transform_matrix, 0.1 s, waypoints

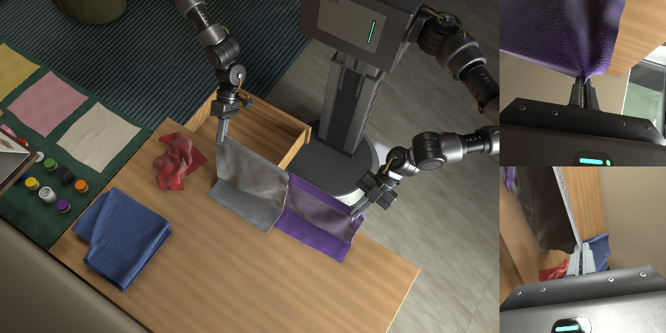R 608 -179 1156, 68 23 -70, 72 -1 69, 3. L 608 303 1154, 68 -23 -70, 15 97 -17, 4. Base. Camera 1197 355 2482, -37 -27 -89, -54 84 -3
right matrix: -0.157 0.719 0.677 0.608 0.973 -0.005 0.231 -0.179 0.170 0.695 -0.699 1.156; gripper: 0.003
left matrix: -0.720 0.153 0.677 0.608 -0.010 0.973 -0.231 0.303 -0.694 -0.173 -0.698 1.154; gripper: 0.004
base: 0.000 0.000 0.000

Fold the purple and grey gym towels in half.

right matrix: -0.153 0.749 0.644 0.581 0.972 -0.004 0.236 -0.181 0.179 0.662 -0.727 1.128; gripper: 0.000
left matrix: -0.748 0.151 0.646 0.581 -0.004 0.973 -0.232 0.305 -0.663 -0.177 -0.727 1.125; gripper: 0.003
base: 0.001 0.000 0.000
